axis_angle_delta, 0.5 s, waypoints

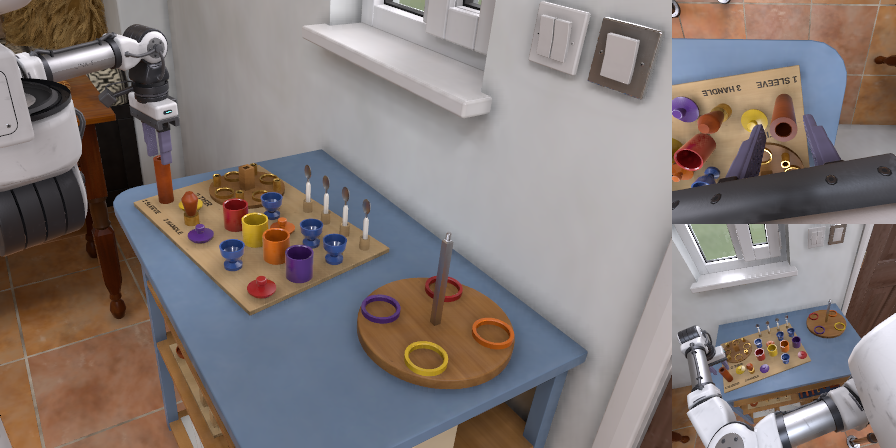R 611 440 120, 0 -1 -100, -2 100 -1, 45. Base. Camera 96 -630 644, 59 62 -51, 73 -68 3

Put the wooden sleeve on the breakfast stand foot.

position: 0.2 0.0 -0.8; rotation: 0.53 -0.83 0.16 0.1; gripper: 2.1
base: 0.0 0.0 0.0
